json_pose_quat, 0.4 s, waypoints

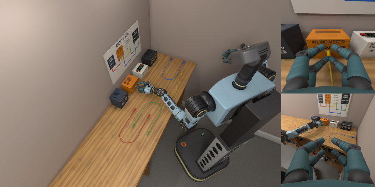R 357 -251 1082, 45 84 -30, 88 -47 0, 16, tips 19 -16 131, 19 16 131, -19 16 131, -19 -16 131. L 574 374 878, 81 56 -20, 57 -82 0, 14, tips 19 15 131, 19 -15 131, -19 -4 131, -19 8 130. Base. Camera -252 635 1945, 56 -18 -80, -41 -91 -8
{"right": {"position": [0.357, -0.251, 1.082], "rotation": [0.303, -0.692, -0.416, -0.506], "gripper": 0.016, "thumb": [0.019, -0.016, 0.131], "index": [0.019, 0.016, 0.131], "middle": [-0.019, 0.016, 0.131], "ring": [-0.019, -0.016, 0.131]}, "left": {"position": [0.574, 0.374, 0.878], "rotation": [0.186, -0.740, -0.231, -0.604], "gripper": 0.014, "thumb": [0.019, 0.015, 0.131], "index": [0.019, -0.015, 0.131], "middle": [-0.019, -0.004, 0.131], "ring": [-0.019, 0.008, 0.130]}, "base": [0.000, 0.000, 0.000]}

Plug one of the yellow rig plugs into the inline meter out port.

{"right": {"position": [0.359, -0.250, 1.082], "rotation": [0.302, -0.692, -0.412, -0.510], "index": [0.019, 0.016, 0.132], "middle": [-0.019, 0.016, 0.132], "ring": [-0.019, -0.016, 0.132]}, "left": {"position": [0.582, 0.382, 0.878], "rotation": [0.193, -0.736, -0.232, -0.607], "index": [0.019, -0.014, 0.131], "middle": [-0.019, 0.009, 0.125], "ring": [-0.019, 0.002, 0.129]}}
